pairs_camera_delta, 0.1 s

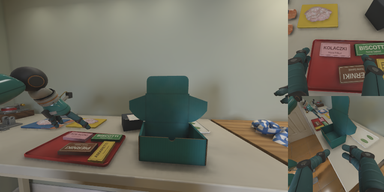R 353 0 226, -69 48 54, 58 -8 81, 30, tips 0 -24 146, 12 23 147, -12 23 147. L -323 130 433, 5 77 64, 99 6 -14, 126, tips 0 76 145, 12 -75 146, -12 -75 146. Base. Camera 254, 0 -100 -9

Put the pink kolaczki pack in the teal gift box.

R: position x=+0 y=+0 z=+0 rotation rx=+0.1 ry=+0.0 rz=+0.0 grip=+1 thumb thumb_x=+0 thumb_y=+0 thumb_z=+0 index index_x=+0 index_y=+0 index_z=+0 middle middle_x=+0 middle_y=+0 middle_z=+0 | L: position x=-2 y=+11 z=+11 thumb thumb_x=+0 thumb_y=+0 thumb_z=+0 index index_x=+0 index_y=+0 index_z=+0 middle middle_x=+0 middle_y=+0 middle_z=+0 | base forward=+0 left=+0 turn_left=+0.0
